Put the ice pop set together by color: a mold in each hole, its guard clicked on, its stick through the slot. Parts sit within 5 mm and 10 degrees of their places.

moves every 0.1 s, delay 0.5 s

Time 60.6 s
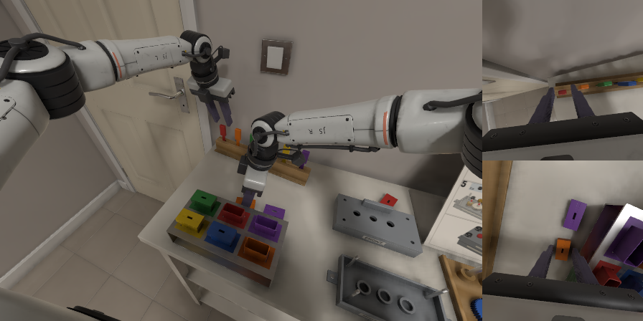C544 R504626332483598503481500402046e564527282 L485597397517594529588500452041e431529316

hold
hold
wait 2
R500494500
R500482500
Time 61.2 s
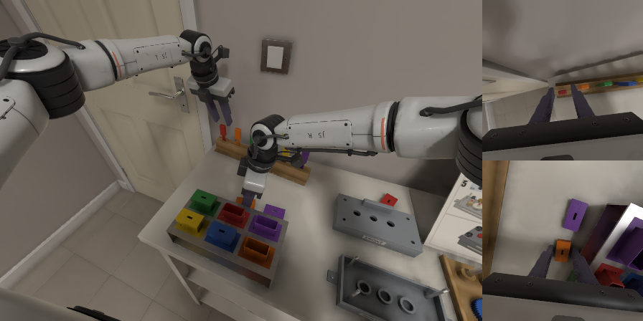C544 R504627332483599503481500402046e564528282 L485596397516594529588500452041e431529315

R501466498501501499500
R502452494502504498500
R502449483503506497500
R503454469503506496500
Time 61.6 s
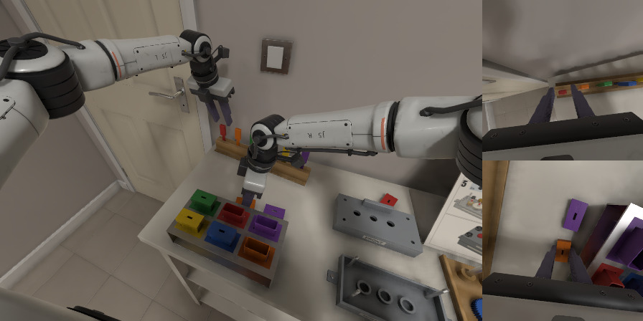C544 R504627332483599503481500402031e564528282 L485596397516594529588500452041e431529315

R504467456503506496500
R505481447503506496500e503454474
R506494443503506496500e496458473
R506504442502506496500e489464474
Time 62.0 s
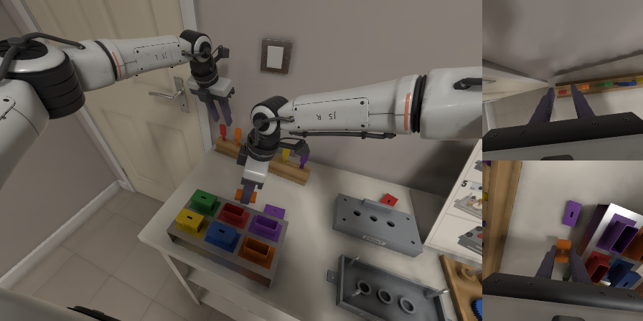C544 R504613331484599506478502402031e566518280 L485596397517594529588500452041e431529315

R505509449502505497500e485473479 L500500500
R503509464501504498500e485482486
R502506479500503499500e490491493
R501503492
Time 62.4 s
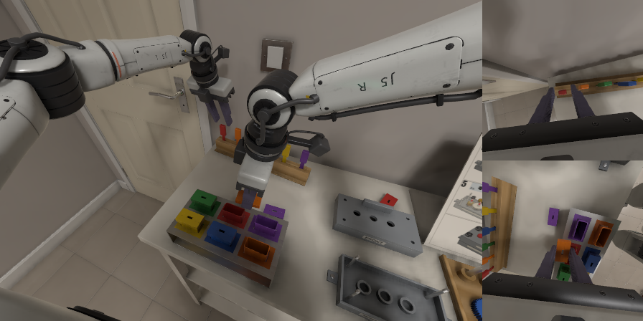C544 R506598314491599513469510405031e569497270 L485596397517594529588500452041e431529315

hold
hold
hold
hold
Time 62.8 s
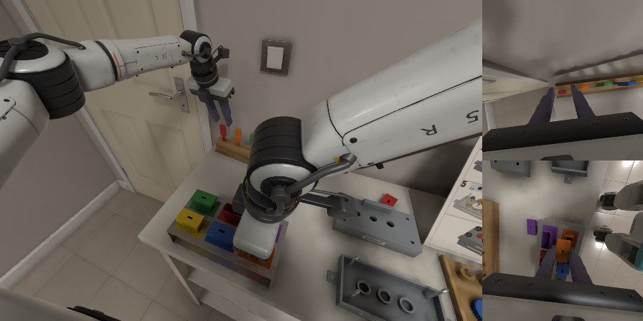C544 R508601293496598518463515409031e563485260 L485596397517594529588500452041e431529316

R499500501
hold
hold
hold
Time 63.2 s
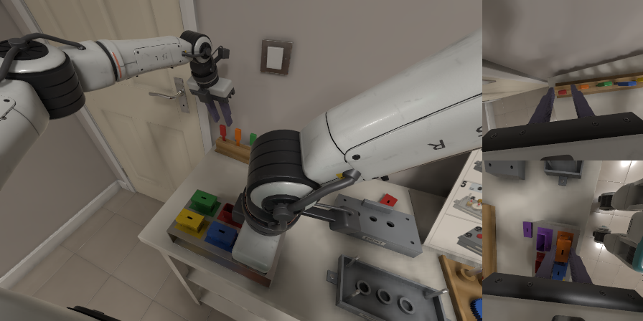C544 R508601291497598518462515409031e562484260 L485597397516594529588500452041e431529316

R501503500
R501505500
R503504501
R505503502500499501500
R504504502495499506500
R501505501491500510500
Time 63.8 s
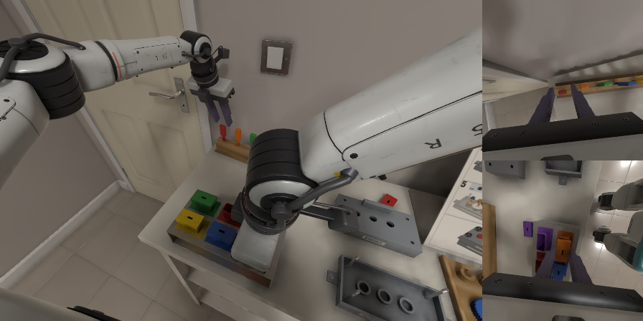C544 R508602291497598518462515409031e562484260 L485597397516594529588500452041e431529316

R501504501493501508500
R500501501498500503500
hold
R500500500
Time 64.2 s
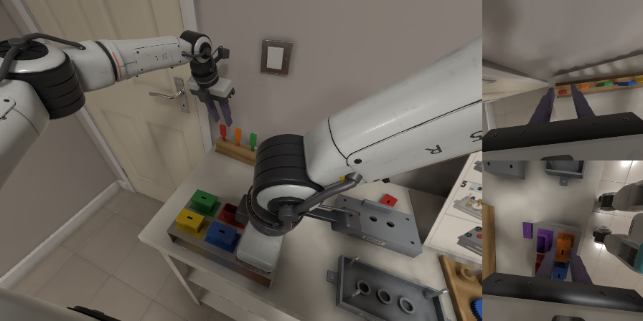C544 R509603291496598518462515409031e563485260 L485597397517594529588500452041e431529316

R500502500
R499509499499500501500
R498516499498500502500
R500516500
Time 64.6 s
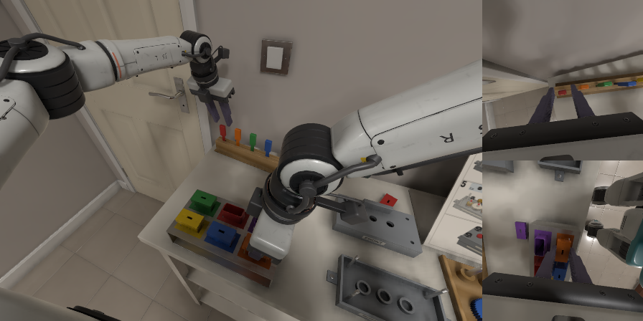C544 R510605292486599508461502408031e574492264 L485597397516594529588500452041e431529316

R500515501 L500502502500500500500
R500509501
R500504501
R500503501
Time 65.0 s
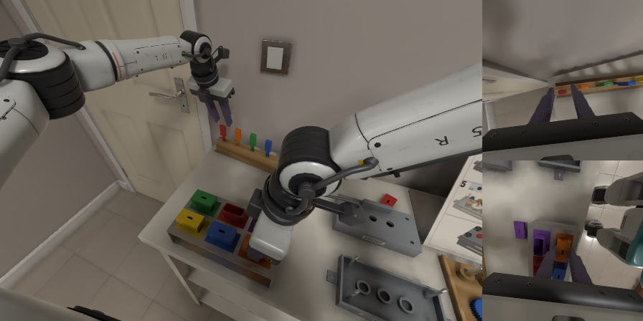C544 R509606291485599508461501408031e574492265 L485597397517594530588500452041e431529316

hold
hold
hold
R500500501500500500500
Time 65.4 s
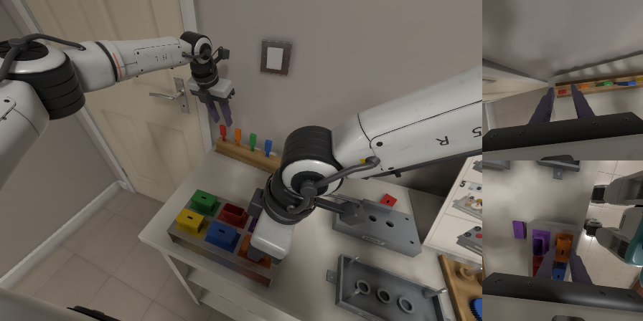C544 R509606291484598507461500408031e575493265 L485597397516594530588500452041e431529316

hold
hold
hold
R500501499500500500515
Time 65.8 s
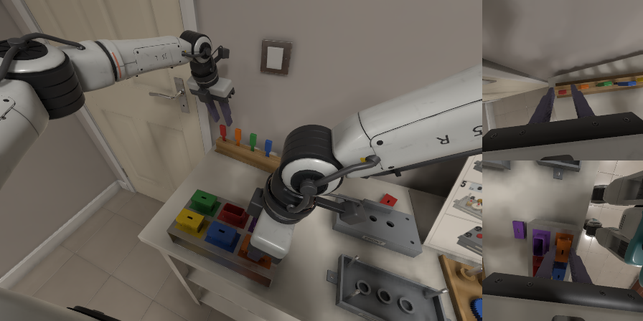C544 R509606291484599507461500408031e575493265 L485596397517594530588500452041e431529316

hold
hold
R500500500
hold
hold
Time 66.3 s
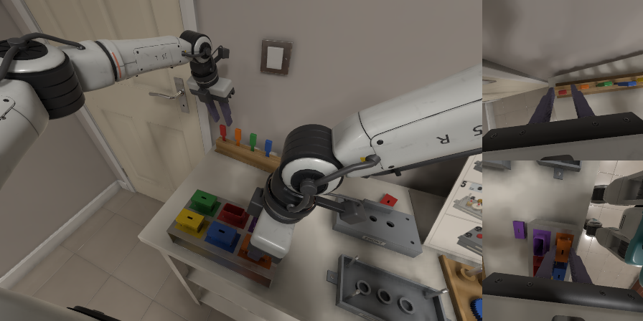C544 R509606291484599507461500408031e575493265 L485597397517594530588500452041e431529316

hold
R500489500
R501477500500501500500
R520476509500511500500
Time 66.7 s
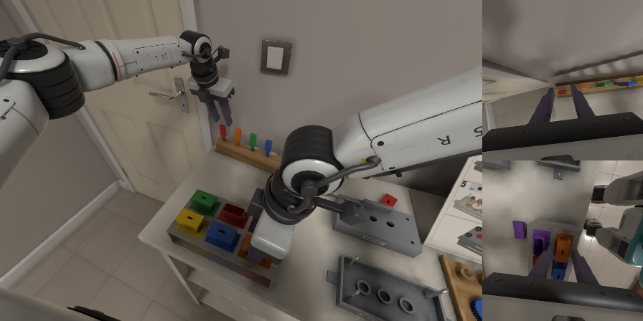C544 R509606291484599507461500408046e575493265 L485597397517594530588500452041e431529315

R543482519500523500500
R557490524500530500500
R560495525500531500500
R560498526500531500500e530505484
R560500527500531499500e538519489
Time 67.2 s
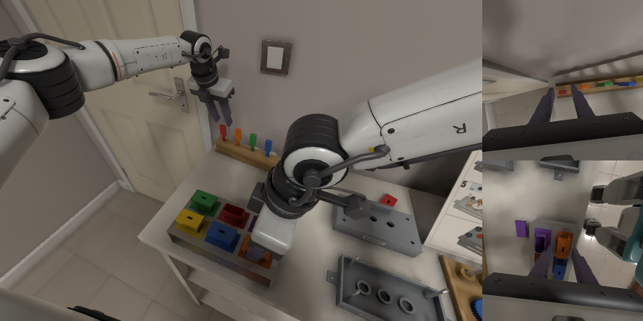C544 R509601291484598507461500408046e577492263 L485597397517594530588500452041e431529315

R561502526500531499500e542530492
R561503526500531499500e540534493
R561505525500531499500e534534493
R560508525500531499500e526533495
